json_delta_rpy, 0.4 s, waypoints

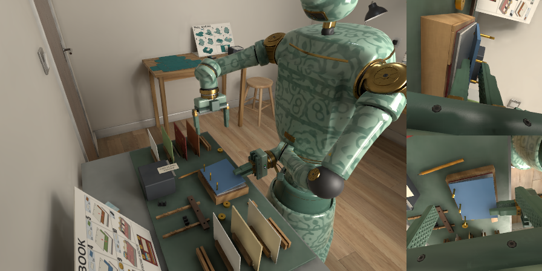R 441 -111 206, 0 17 -98, -100 0 0, 110. L 407 28 69, 99 -1 -15, 15 0 99, 14. Base. Camera 799 627 699, -33 -77 -54, -91 41 -2

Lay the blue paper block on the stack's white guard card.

{"left": {"position": {"x": -18.4, "y": 13.1, "z": 2.4}}, "base": {"forward": 0.0, "left": 0.1, "turn_left": 0.0}}
